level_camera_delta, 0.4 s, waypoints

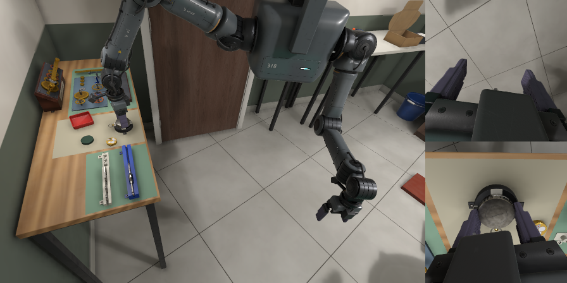R -346 677 769, 0 100 0, 52 0 -85, 57. L 543 797 409, 0 100 0, -100 0 1, 94. Camera 1566, 6 71 70, 100 -9 0

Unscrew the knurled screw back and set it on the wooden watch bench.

R500500501500400500490 L500499500
